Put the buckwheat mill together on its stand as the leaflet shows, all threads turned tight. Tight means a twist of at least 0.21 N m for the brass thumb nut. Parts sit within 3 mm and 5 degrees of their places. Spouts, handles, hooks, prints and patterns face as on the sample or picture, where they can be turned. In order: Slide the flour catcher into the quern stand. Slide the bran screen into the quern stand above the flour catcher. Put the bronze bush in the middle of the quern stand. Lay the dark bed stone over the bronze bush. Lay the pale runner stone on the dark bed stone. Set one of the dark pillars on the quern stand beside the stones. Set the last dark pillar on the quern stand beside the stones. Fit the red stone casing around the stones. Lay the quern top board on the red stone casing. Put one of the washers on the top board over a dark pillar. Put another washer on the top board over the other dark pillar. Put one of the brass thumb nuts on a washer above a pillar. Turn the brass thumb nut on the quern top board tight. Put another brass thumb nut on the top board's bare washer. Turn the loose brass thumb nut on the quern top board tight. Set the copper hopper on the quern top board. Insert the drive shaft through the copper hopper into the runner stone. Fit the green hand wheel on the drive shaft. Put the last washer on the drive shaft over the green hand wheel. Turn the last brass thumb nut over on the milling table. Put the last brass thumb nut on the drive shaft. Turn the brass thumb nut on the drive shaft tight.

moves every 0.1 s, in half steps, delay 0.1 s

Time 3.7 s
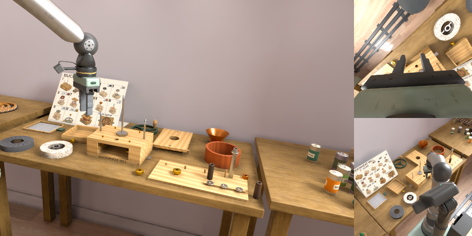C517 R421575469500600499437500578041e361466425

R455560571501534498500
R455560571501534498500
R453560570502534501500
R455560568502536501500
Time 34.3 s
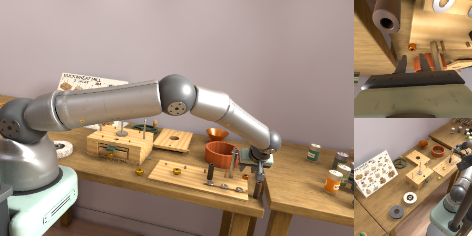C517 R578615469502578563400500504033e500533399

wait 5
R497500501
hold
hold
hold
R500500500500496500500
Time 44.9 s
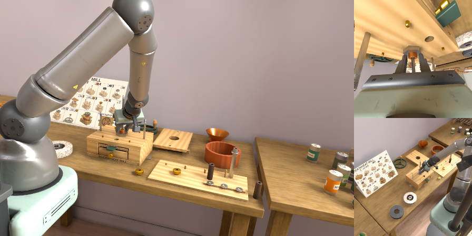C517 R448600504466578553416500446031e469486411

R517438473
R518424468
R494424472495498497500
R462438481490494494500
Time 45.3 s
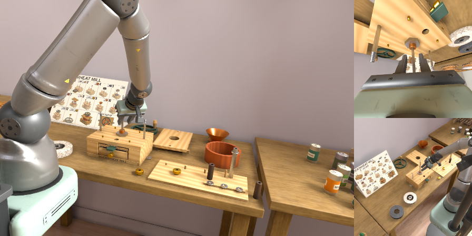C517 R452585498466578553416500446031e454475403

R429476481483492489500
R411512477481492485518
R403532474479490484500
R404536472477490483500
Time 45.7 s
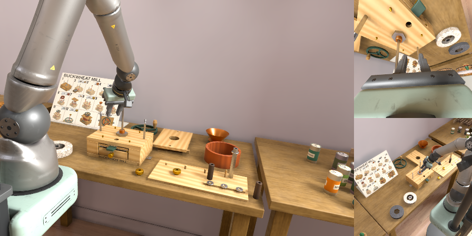C517 R435582494471587540419500441047e433467408

R406536474477490483500
R404536475477490483500
R406536476478490482500e478502538
R406536481480490483500e493508548
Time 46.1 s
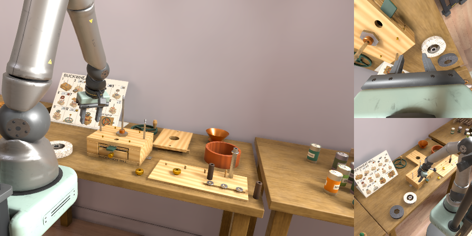C517 R414590488481596522424500435049e424466416

R409534490480490483500e501514562
R414532498480492483500e499522577
R416532509482492484500e488526590
R418532517483492482500e476534598
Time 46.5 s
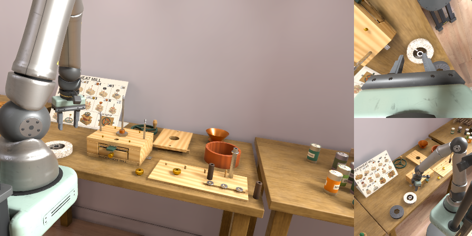C517 R395598486493600507429500430049e423471432

R416532525481490481500
R413532530481490481500
R412534534484490480500
R412534534485490479500
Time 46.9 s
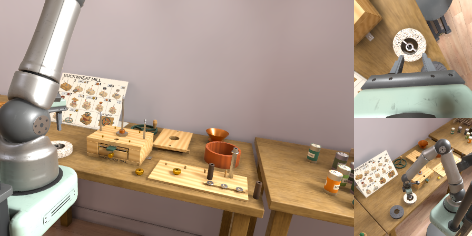C517 R376605492508599492434500425049e413482456

R413532533482490479500
R418530533484492480500
R426528531487492483500
R437522524489492484500
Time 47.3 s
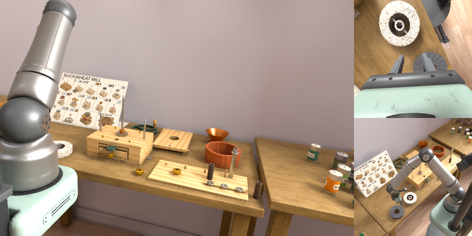C517 R357612500524595481439500420049e397499472

R455516519491494487500
R468512513495496492500
R481508507498498496500
hold
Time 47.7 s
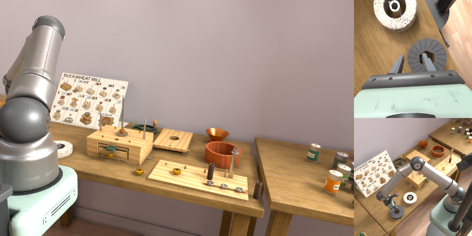C517 R348615504533591477443500418049e388507477

R499500502
hold
hold
hold
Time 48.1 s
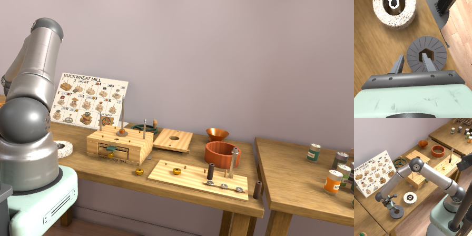C517 R348616504533591477443500418049e388507477

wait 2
R502508501
R502516504
R502522504
R502522501
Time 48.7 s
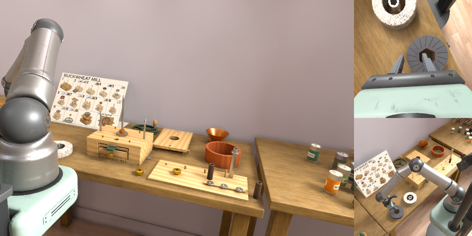C517 R348618504533591477443500418049e387509478

R500520500
R498516499
hold
R500502500
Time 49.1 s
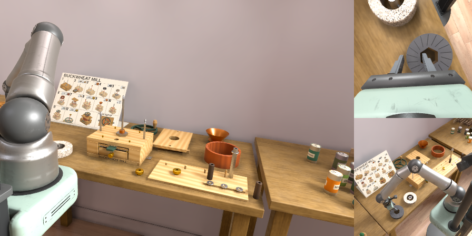C517 R348622504533591477443500418049e387511479

R500500500500500500460e507504504
R500500500500500500460
R500500500500500500463
hold
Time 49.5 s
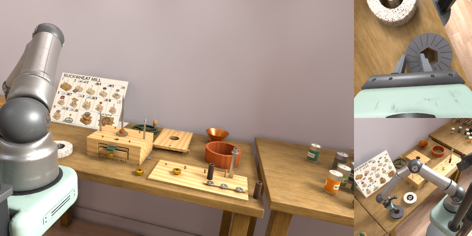C517 R348622504533591477443500418038e387512480

hold
hold
R500480500
R504456500
R523432501
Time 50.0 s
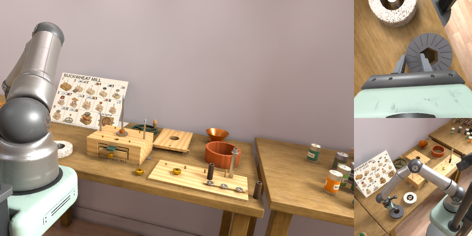C517 R348618504534591478443501418038e388509478

R546420503499502502500
R565418506497504501500
R575424505
R579428505498504499500
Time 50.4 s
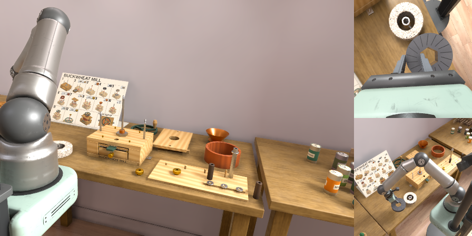C517 R362601505533591477442500419038e399496470

R579428505
R579430505499502502500
R581430506499504502500
R581428504e545464455
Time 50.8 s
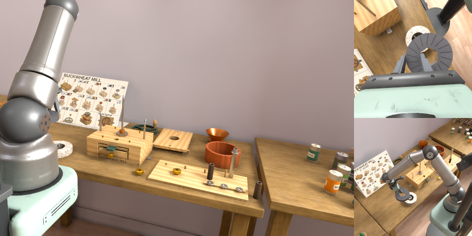C517 R380586506532592476439500420038e409485460

R579430505498502499500
R584432506498504499500
R584434506
R587440505
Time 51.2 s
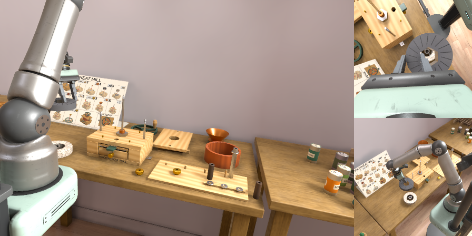C517 R398571508532592475438501422038e416478449

R589444504498504499500
R593450507
R596454509499504502500
R597458507
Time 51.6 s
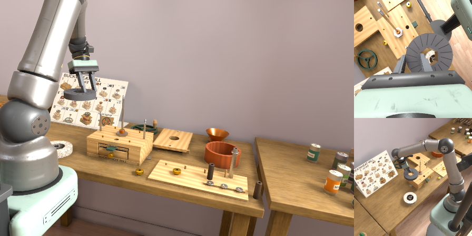C517 R419561509531591474436500423038e421475442

R598458505500504500500
R598460505
R598462505498502499500
R598478505497504501500
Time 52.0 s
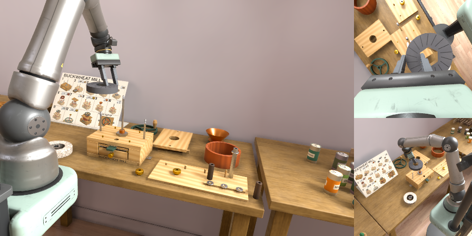C517 R441552510531591474435501424038e426474438

R595500508e540514508
R572542505
R541578502500502500500
R516598501
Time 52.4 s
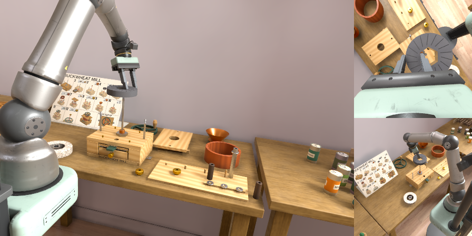C517 R457561511530591473433501426038e434477441

R502602501
R497600501
R496594500
R497580498
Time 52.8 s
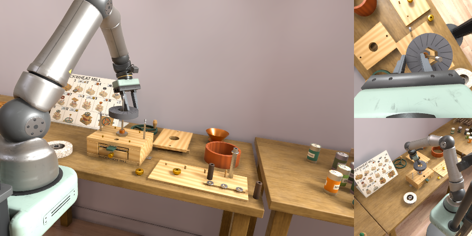C517 R458584511531591474433501426038e437483449

R497562498
R498544499
R498528499
R498512499e512510507
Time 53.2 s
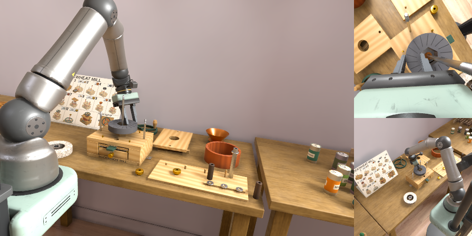C517 R458595511530591473433501426038e439487454

hold
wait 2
R498496499497500501500
hold
hold
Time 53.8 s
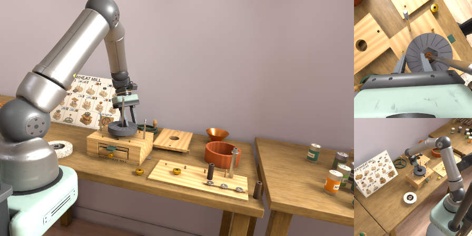C517 R457596511531591473433501426038e440488454

R499498497496500502500
R498500496
R498504496
R497508498
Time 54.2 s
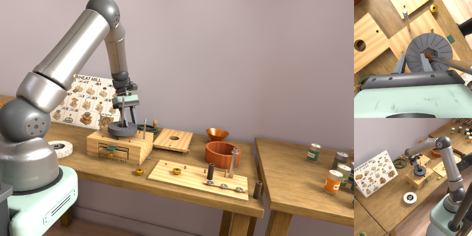C517 R457597510530591472433499426038e441488455

R498510499
R498510499
R498508499
R500506500
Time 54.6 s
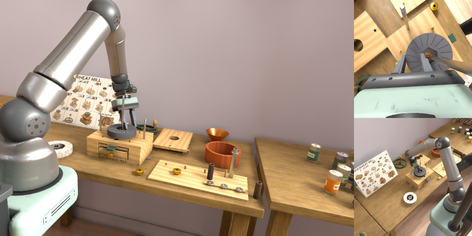C517 R457600510530591472433499426038e441489456

R500502500
hold
hold
R500500500500500500510
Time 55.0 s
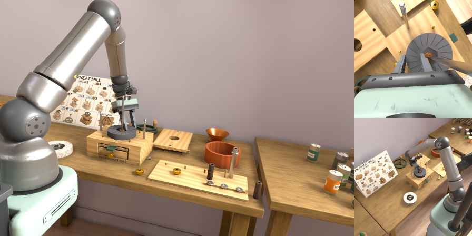C517 R457600510530591472433499426038e441490456

R502500501500500500504
hold
hold
hold
hold
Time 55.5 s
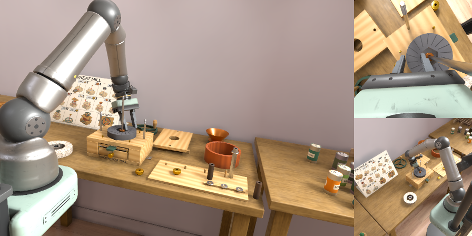C517 R457600511530591472433499426042e441490456

hold
R500492500
R500480500
R500468500
R496460502
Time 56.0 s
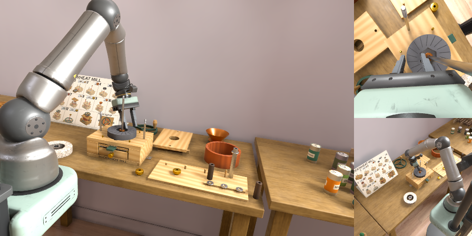C517 R457596511530591472433499426042e440488455

R481454512
R461456528500502500495
R440480543
R425510552500502500500
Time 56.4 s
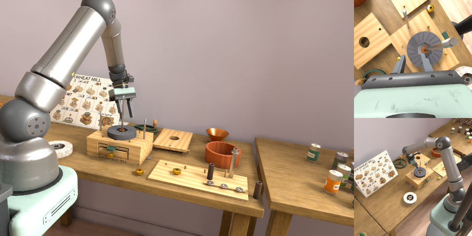C517 R449588516530591472432500426037e436487456

R422524557500504500500
R422530557
R420532551502502501500
R416534544502502501500
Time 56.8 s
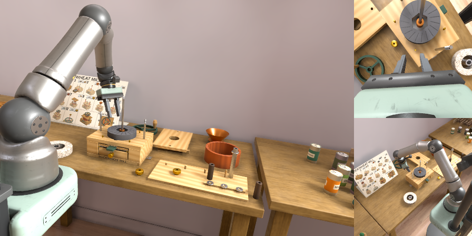C517 R431595528529591472431500428037e430496468

R413536521502504501500e472534537
R414540493
R426538460502504501500
R435534438
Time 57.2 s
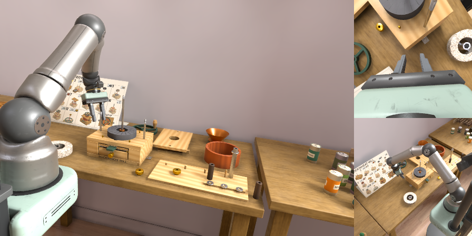C517 R413603528528592472429500430037e423500473

R445530425500502500500
R449530420500502500500
R450528421502502501500
R455526425501504503500
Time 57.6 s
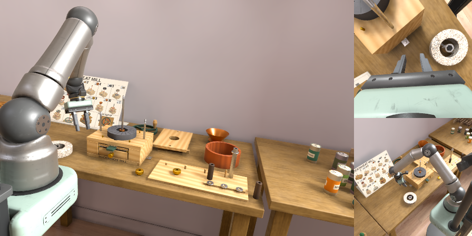C517 R401610510527592472428501431037e419495469

R464522437
R470518450
R477512464500502500500
R486508477
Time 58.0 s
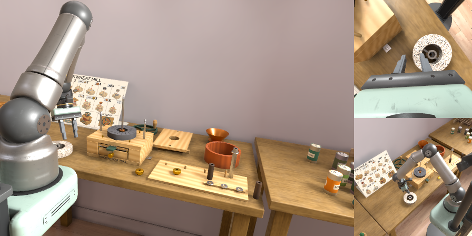C517 R394614499526592472426500432037e415492467

R493506489
hold
hold
hold
hold
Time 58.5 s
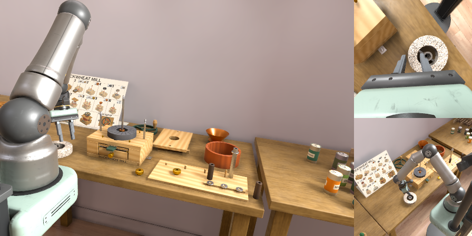C517 R393615497526592471426500433037e415492467

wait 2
R502510501e506510509
R502520501498500499500
R502524501
R498524499
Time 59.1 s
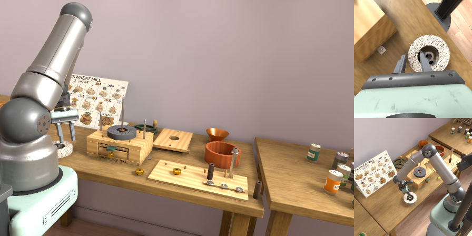C517 R394617498526592471426500433037e415495470

R500522500
R500518500
hold
R500502500
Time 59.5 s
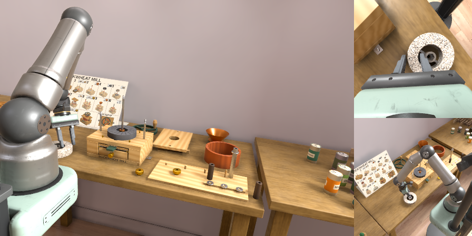C517 R394622498527592471426500433037e415497472

R500500500500500500463
hold
hold
hold
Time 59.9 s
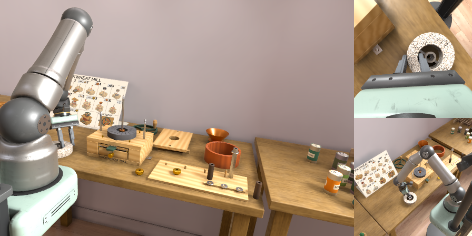C517 R394622498527592471426500433031e415497472

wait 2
R504480500
R511456502
R524430503499504502500
R538412507499508502500
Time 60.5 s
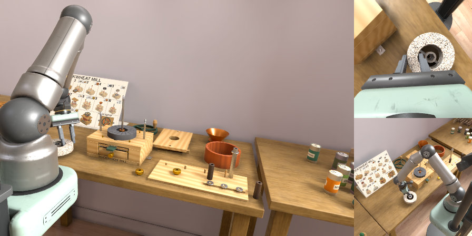C517 R395616498527592471426501433032e417492467

R547402508500508500500
R548402507500508500500
R548402507497508501500
R550402508497508501500
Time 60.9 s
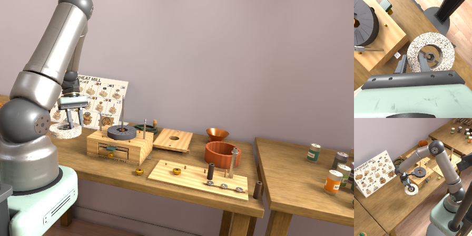C517 R406595499525592470422501438032e421481453

R547404508500508500500
R548404507500508500500e513474454
R550404508497508501500
R554406508497508501500
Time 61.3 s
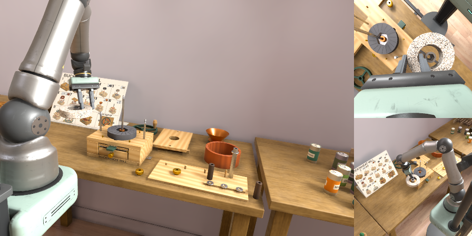C517 R417574501523592468418501442032e423475442

R560414510499510502500
R572424513500510500500
R586440514500510500500
R593456514499508502500
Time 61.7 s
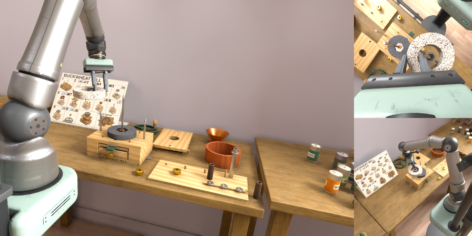C517 R432556503521592467414501448032e425473437

R597472514497508501500
R595484515498508499500
R580496512500506500500
R563504509499506502500
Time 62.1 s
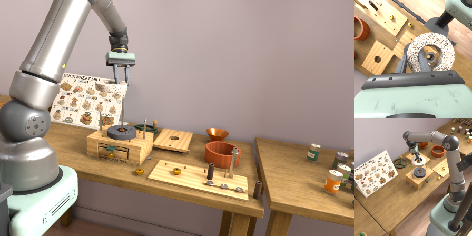C517 R452552506519592465411501454032e432476440

R538512507
R517516503
R503510499
hold
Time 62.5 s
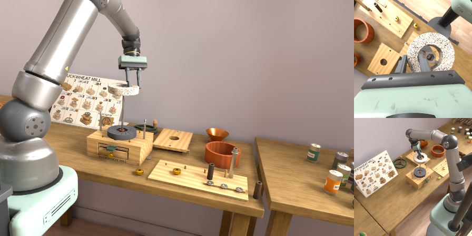C517 R460555507518592465410501456032e435478442

hold
hold
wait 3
R500500500498500503500
R498504499
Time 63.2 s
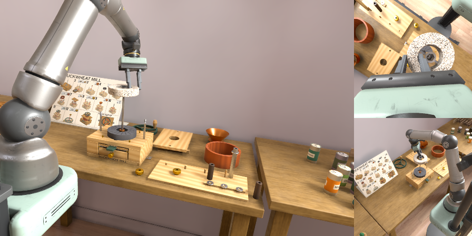C517 R460555508518592465410500455032e435478442

R498508499
R498510499
R500514500
R500520500
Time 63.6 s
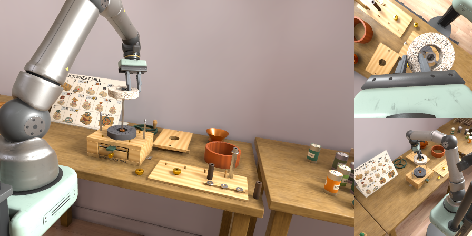C517 R460559507517592464410500455032e435478443

R498534499
R498548499
R500558500e518516516
R500562500e520518517
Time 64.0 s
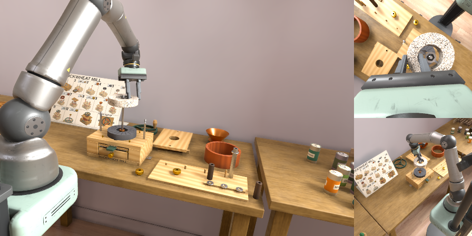C517 R460570507518592464410500455032e438481446

R500562500e516520520
R497560501498500503500e515520521
R498558499e514522523
R500556500e512520522
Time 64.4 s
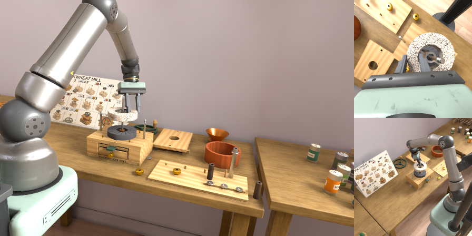C517 R460584507517592464410499456032e441485450

R498548499e512518519
R498536499e510516514
R500522500e508512510
R499512502e506508506
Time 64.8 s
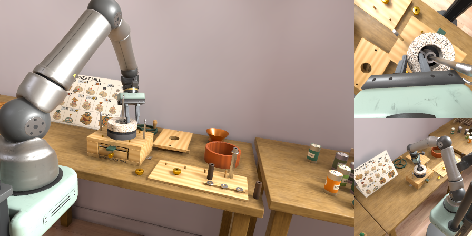C517 R460593507517592464410499456032e443489454

R497504501
hold
R498496499
hold
R500496500
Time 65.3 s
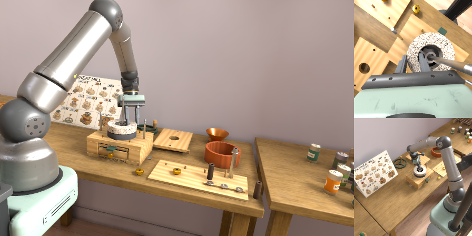C517 R460595507517592464410499456032e443489454

hold
R500500500500500500510
R498500499500500500505
R498498499
hold
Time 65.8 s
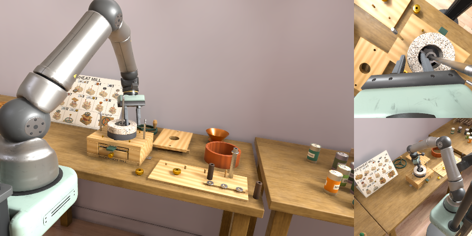C517 R460594507517592464410500456037e443489454

hold
hold
hold
R500484500
R500462500
